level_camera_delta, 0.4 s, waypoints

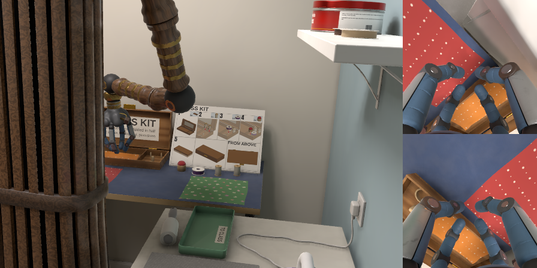R -333 561 1848, 9 99 5, -98 9 16, 34, tips 0 -27 179, 27 0 179, 0 26 179, -26 0 179. L -533 562 1880, -7 99 8, -98 -9 16, 34, tips 0 27 179, 27 0 179, 0 -27 179, -27 0 179. Base. Camera 673, 1 25 97, 100 -4 0

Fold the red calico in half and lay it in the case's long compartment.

R469513392494500511501t500500500i500500500m500500500r500500500 L484513389491499491499t500500500i500500500m500500500r500500500 B500500500
